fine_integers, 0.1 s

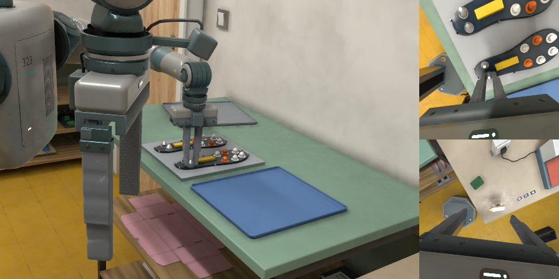R 393 -456 321, 0 0 -100, 0 -100 0, 128. L 420 364 36, 0 0 -100, 93 38 0, 17. Base. Camera 503 -920 595, -2 93 -36, 100 5 7
39326,-45577,32086,-31398,-2,29,12800,42005,36368,3555,-17539,-26062,46,1731,0,0,0

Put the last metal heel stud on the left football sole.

39336,-45563,32085,-31404,-2,24,12800,41987,36385,3300,-24975,-19031,50,0,-7,9,-1
